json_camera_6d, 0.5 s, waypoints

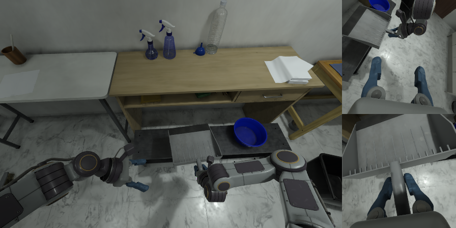R 138 259 681, -9 -10 99, 99 -13 8, 21. L -91 197 466, 73 36 59, 21 69 -69, 72. Base. Camera 1338, 0 -54 -84
{"right": {"position": [0.138, 0.259, 0.681], "rotation": [-0.117, -0.987, -0.106, 0.989, -0.126, 0.081], "gripper": 0.021}, "left": {"position": [-0.091, 0.197, 0.466], "rotation": [0.655, -0.624, -0.427, 0.210, 0.693, -0.690], "gripper": 0.072}, "base": [0.000, 0.000, 0.000]}

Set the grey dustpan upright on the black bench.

{"right": {"position": [0.138, 0.264, 0.690], "rotation": [-0.114, -0.988, -0.108, 0.989, -0.123, 0.084], "gripper": 0.000}, "left": {"position": [-0.091, 0.203, 0.475], "rotation": [0.655, -0.623, -0.427, 0.211, 0.694, -0.689], "gripper": 0.072}, "base": [0.000, 0.000, 0.000]}
